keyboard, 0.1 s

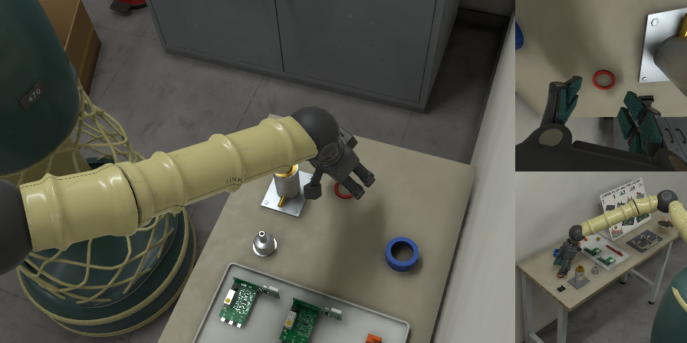R 52 981 607, 25 93 25, -68 -1 73, 72. Camera 1037, -10 84 53, 99 12 0

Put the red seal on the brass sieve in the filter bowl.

> d1 f3 w1
